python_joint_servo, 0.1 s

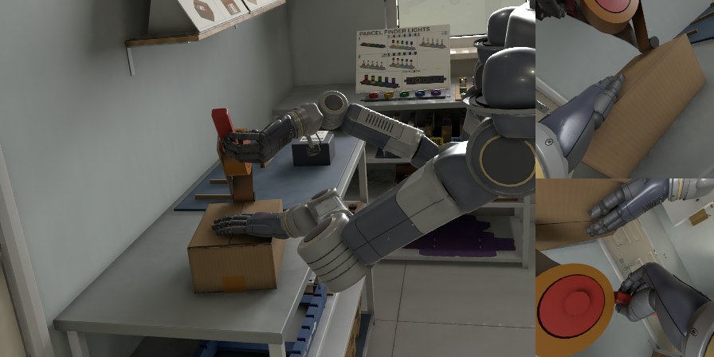R joints 51 42 -48 90 82 -50 -159, 648 -216 282, 98 12 12, -5 89 -45, 17, tips 13 26 125, 21 56 124, 4 60 125, -11 62 120, -28 63 110. L joints -12 56 -82 57 -10 -55 88, 598 -163 51, 45 -11 -89, -87 19 -46, 30, tips 54 -104 74, 27 -144 96, 5 -153 102, -17 -145 97, -40 -123 85. Torso joints 548. Base. Camera 106 1021 668, 33 -88 -33, -94 -31 -11
right.servo_j([0.892, 0.725, -0.832, 1.564, 1.428, -0.873, -2.779])
right.gripper.move(0.017)
right.move_thumb(0.013, 0.026, 0.125)
right.move_index(0.021, 0.056, 0.124)
right.move_middle(0.004, 0.060, 0.125)
right.move_ring(-0.011, 0.062, 0.120)
right.move_little(-0.028, 0.063, 0.110)
left.servo_j([-0.204, 0.972, -1.439, 0.999, -0.180, -0.967, 1.534])
left.gripper.move(0.030)
left.move_thumb(0.054, -0.104, 0.074)
left.move_index(0.027, -0.144, 0.096)
left.move_middle(0.005, -0.153, 0.102)
left.move_ring(-0.017, -0.145, 0.097)
left.move_little(-0.040, -0.123, 0.085)
torso.move(0.548)
base.move(0.000, 0.000, 0.000)

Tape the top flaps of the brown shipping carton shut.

right.servo_j([0.884, 0.701, -0.879, 1.592, 1.350, -0.841, -2.759])
right.gripper.move(0.002)
right.move_thumb(0.030, 0.072, 0.102)
right.move_index(0.021, 0.048, 0.121)
right.move_middle(0.004, 0.055, 0.123)
right.move_ring(-0.011, 0.056, 0.118)
right.move_little(-0.035, 0.058, 0.109)
left.servo_j([-0.214, 0.966, -1.442, 0.976, -0.166, -0.961, 1.529])
left.gripper.move(0.027)
left.move_thumb(0.056, -0.103, 0.075)
left.move_index(0.026, -0.142, 0.099)
left.move_middle(0.005, -0.148, 0.107)
left.move_ring(-0.017, -0.141, 0.101)
